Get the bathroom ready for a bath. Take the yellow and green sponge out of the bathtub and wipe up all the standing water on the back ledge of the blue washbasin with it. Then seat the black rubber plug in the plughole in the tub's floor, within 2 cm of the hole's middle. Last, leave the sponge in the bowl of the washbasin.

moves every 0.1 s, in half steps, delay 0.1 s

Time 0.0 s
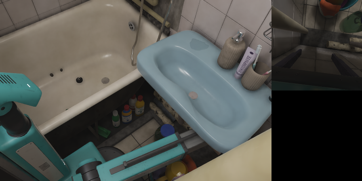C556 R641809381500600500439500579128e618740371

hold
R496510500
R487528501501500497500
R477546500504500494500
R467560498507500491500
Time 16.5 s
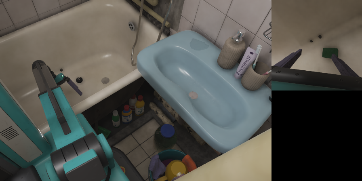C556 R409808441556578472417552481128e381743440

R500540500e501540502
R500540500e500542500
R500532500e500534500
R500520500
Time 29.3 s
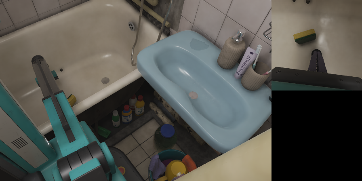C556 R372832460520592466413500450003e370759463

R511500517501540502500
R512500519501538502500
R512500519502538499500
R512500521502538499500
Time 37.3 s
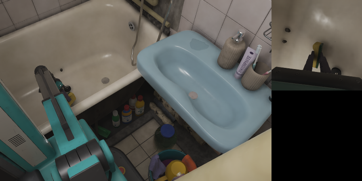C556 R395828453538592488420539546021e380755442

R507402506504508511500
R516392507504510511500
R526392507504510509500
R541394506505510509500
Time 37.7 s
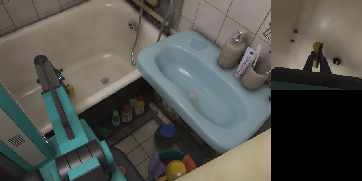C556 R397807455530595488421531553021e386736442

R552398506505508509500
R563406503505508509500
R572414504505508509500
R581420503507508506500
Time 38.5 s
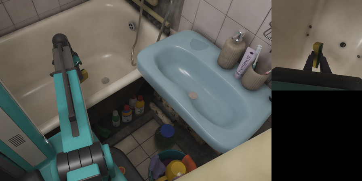C556 R426770456518598494425517563021e419700437

R587424503504508505500
R585424504504506505500
R585426504506506504500
R586426501506508504500
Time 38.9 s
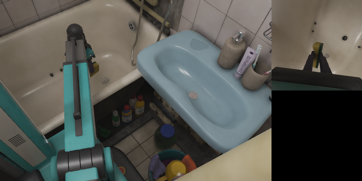C556 R444754457513599497427511568021e437686435

R587424503506508504500
R584422502506506504500
R582420502508506503500
R580418501507506502500
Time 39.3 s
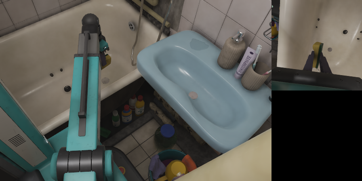C556 R462738457509600502431505572021e455672432

R579416499506506500500
R577414500507506497500
R575412499509504496500
R572408498509504495500
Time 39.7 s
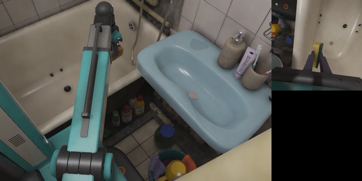C556 R478720457509599507434500575021e469658429

R571406496509504495500
R568406497510504492500
R565404496509502490500
R565404496511502489500
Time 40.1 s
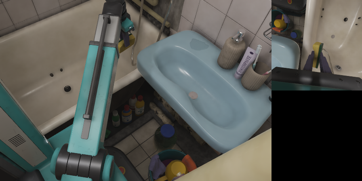C556 R493700457513598514436498577021e479642424

R572406498516502492500
R582422501514502497500
R593440503511502500500
R604464507511502506500
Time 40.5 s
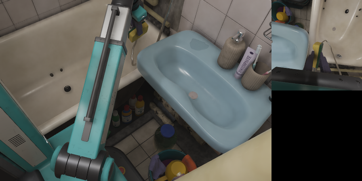C556 R509682456517596522436493577021e489627419

R609484509513502510500
R612500512513502512500
R613506514514500514500
R612506512514500514500
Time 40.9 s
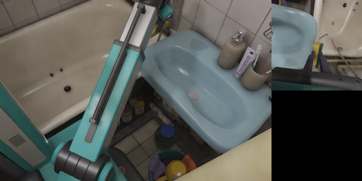C556 R531679459509595531438481576021e512623417

R610508513515502516500
R608516518517502515500
R602524520517502517500
R587534524517502517500
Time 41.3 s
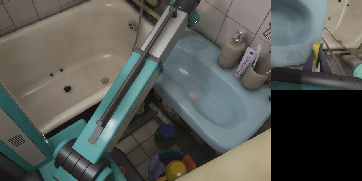C556 R554682462498591541442466574021e539626415

R569540523516502513500
R549534505509500507500
R535524486503500503500
R529514474
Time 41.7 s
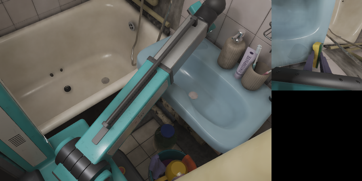C556 R568689465491587549446454571021e558635413

R524512469497500499500
R524512467497500497500
R523512470
R514508482497500499500
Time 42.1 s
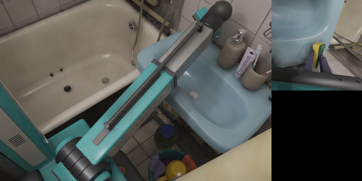C556 R573691458491587548445455571021e562638408

hold
hold
hold
R502498499499500498529
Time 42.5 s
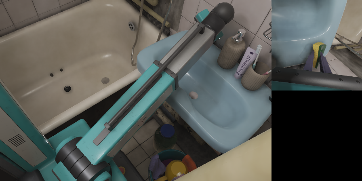C556 R574692457491587548445456571021e564638406

R503494497497502499530
R504484488491502493500
R504474483483500485531
R498472490479500480500
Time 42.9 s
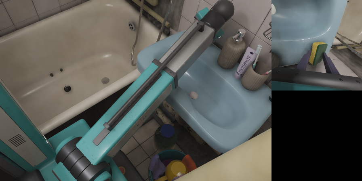C556 R575690455495590544445461573061e563636407

R493478503475500480518
R488486513473500480500
R484490519471500481515
R483490522473500480500
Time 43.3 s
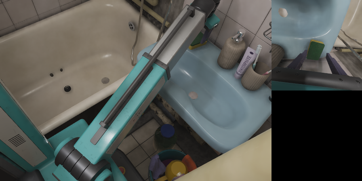C556 R573686456508596527440483578091e554628417

R483490522476500483500
R490494513486500491500
R496498506494500496500
R500500500
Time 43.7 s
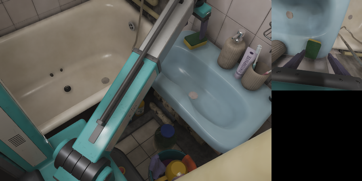C556 R570684459518597514439500580096e545625430

hold
hold
R513512490499512503500
R523524482498524505494
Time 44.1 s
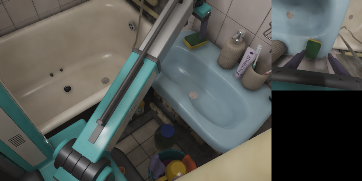C556 R570684459518597513440500580096e545625430

R523536482498526505500
R516542487497518503490
R508540493
R504532499500502500500
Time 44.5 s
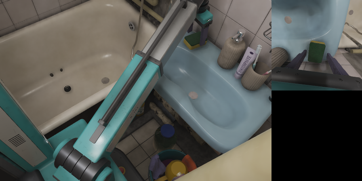C556 R575692456517598508453500588086e549630431

R500518500
hold
hold
R498500501500500500460
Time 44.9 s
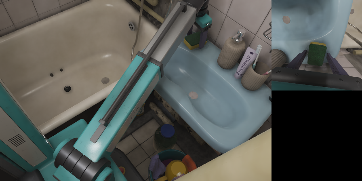C556 R575695456517598509453500588086e549634430

hold
R500500500
hold
hold
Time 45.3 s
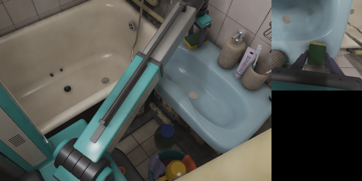C556 R575695456517598509453500588060e549634430

hold
hold
hold
R503502490500494500500
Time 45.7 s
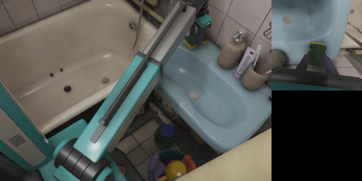C556 R575695456517598509453500588048e549634430

R508502476500482500500
R517504461500478500500
R528504455500482500500
R537504456500488500500
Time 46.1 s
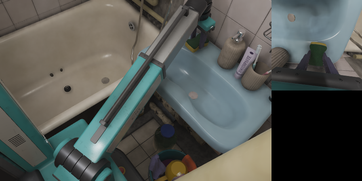C556 R577695450516598511444500583048e551634425

R541504463500492500500
R531502486
R509502518498498501500
R486502542
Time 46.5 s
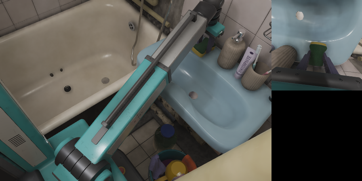C556 R583696445515598512439500580048e557635418

R472502549
R466504550
R464504550
R462504551
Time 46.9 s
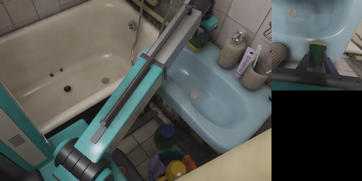C556 R578696454515598511439500579048e554634426

R460504552
R463504549
R470504544
R476504533
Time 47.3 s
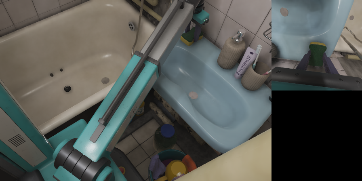C556 R570696464515598511439501579048e548635435

hold
hold
hold
R498500501500500500540
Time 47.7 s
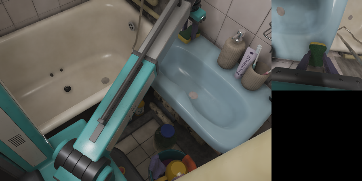C556 R568696467515598511439500579048e545635439

R496498501
hold
hold
hold
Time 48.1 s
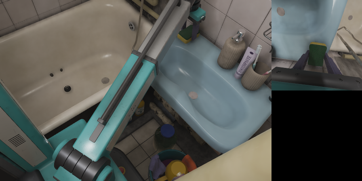C556 R568696467515598511439501579072e545634439

hold
hold
hold
hold
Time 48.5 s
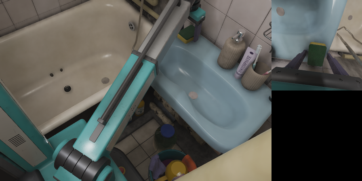C556 R568696467515598511439501579088e545634439

R494474496503500497500
R482450492507500495492
R454446486507500495500
R427462483507500495481
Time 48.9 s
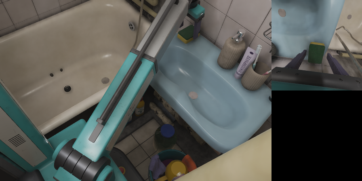C556 R565689466517597514439499579088e542630436

R405482481505500496500
R394498481503500497483
R388508483502500499500
R388510483503500501489
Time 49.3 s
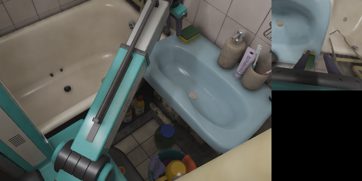C556 R545686462520596517439499579059e524627429

R388510483504500500500
R388510483502500499491
R389518485501500502500
R392528488499500503496
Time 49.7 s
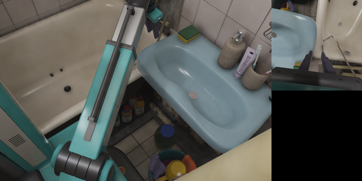C556 R521688458521596519439498579039e502630423

R396544493498500505500
R402558497495498508500
R412574500491498510500
R418582504489500511500
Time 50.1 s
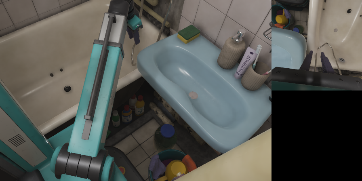C556 R500699457517597517439497579035e485638421

R421586507490500513500
R424586508490498513500
R424584510491498510500
R423582513492500507500
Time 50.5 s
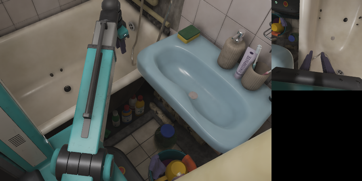C556 R484717458510599509439499579035e475651427

R420582516494500507500
R420580516496498506500
R419578518496498506500
R418576521498500505500
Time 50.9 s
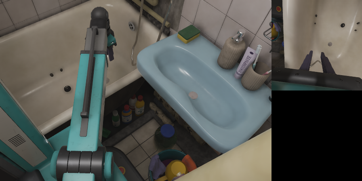C556 R467734461507600505438500579035e464665432

R419576523498500505500
R418574521
R417574524
R417574524499500503500
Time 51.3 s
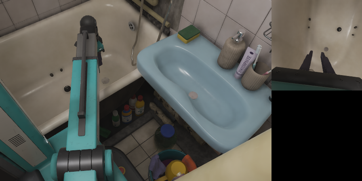C556 R450750466504600503438500579035e451679438

R419572523
R419572523499498503500
R417574524
R417574524500500504500
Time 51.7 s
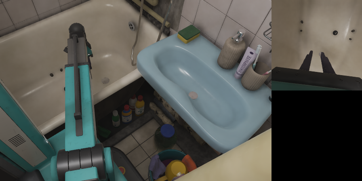C556 R432766471503600502438501578035e437692444

R417574524
R417574524
R419576523499498503500
R421576524
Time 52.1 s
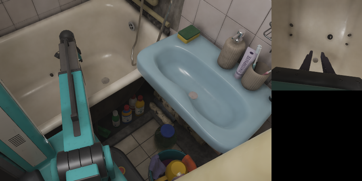C556 R415782476502600502438500578035e422706450

R427582522
R429586521
R435590521499500503500
R441592519
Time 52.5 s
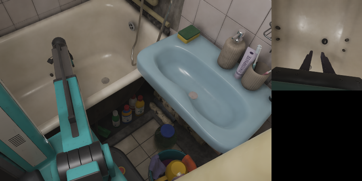C556 R399799480501600501437500578035e408721456

R448596520
R452598519501498502500
R461594515
R468584512
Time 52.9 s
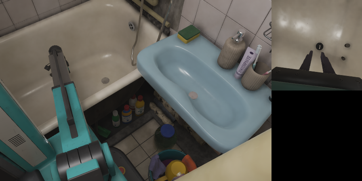C556 R388820484500600500437500577035e398739462

R476568511
R486552508
R493526505
R498508501
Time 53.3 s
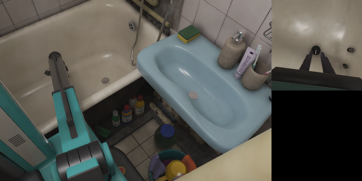C556 R384833486500600500437500577035e393753465

hold
hold
hold
R502508495500500500491
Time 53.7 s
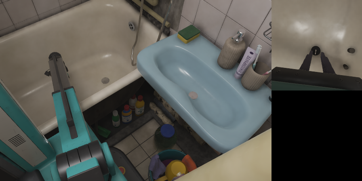C556 R384833486500600500437500577035e393754465

R503518490500500500487
R502522493
R499518498
R500510500
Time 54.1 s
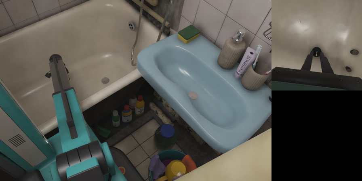C556 R384837485500600500437500577022e394757464

hold
R500500500500500500478
hold
R500500500
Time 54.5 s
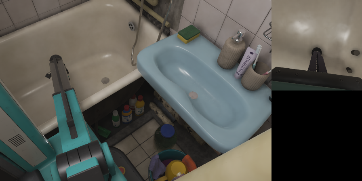C556 R384838485500600500437500577003e393758464

hold
hold
hold
R512478504500498500500
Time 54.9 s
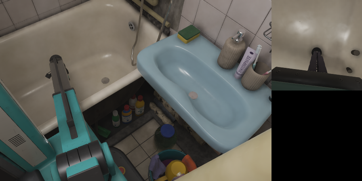C556 R384838485500600500437500577003e393758464

R527458509
R553454516497494499500
R578466524497492497500
R597480529497490497500
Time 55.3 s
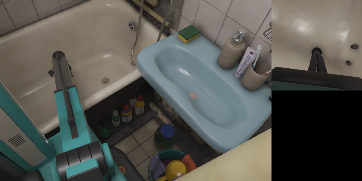C556 R392831487501600499434501575003e398752465

R602488531497490497500
R605494532497490497500
R605498534499490496500
R605504534499490496500
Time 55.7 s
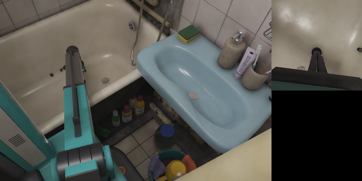C556 R414828494502600497429504570003e416749472

R605508532498490494500
R604510530496490495500
R600512530497490497500
R587512526499490496500
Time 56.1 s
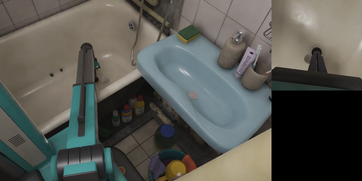C556 R435830501505600495424507565003e433751480

R573512523499492496500
R551520515
R529528508500498500500
R512528504
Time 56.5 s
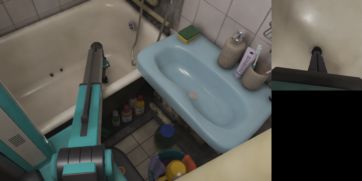C556 R449834505507600494421509561003e446754485

R503522501
R498518501
R498516501
R498522501
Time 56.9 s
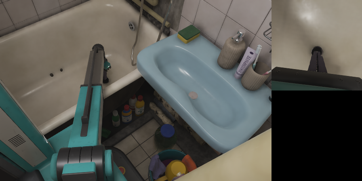C556 R450837505507600495421509561003e447758486

R498528501
R496532501
R496536501
R494536502
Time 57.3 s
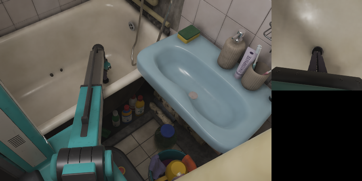C556 R451838505507600494421509561003e447759486

hold
hold
R494524502
R496512501
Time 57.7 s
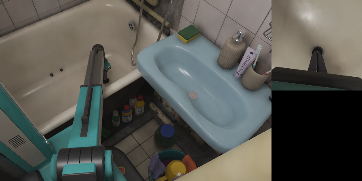C556 R451838505508600494421510561004e447759486

R496504501
R498498501
R498496501
R498496501500500500500
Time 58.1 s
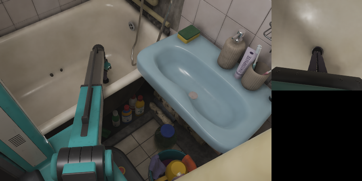C556 R451838505507600495421509561003e448758485

hold
hold
hold
R498496501500500500519
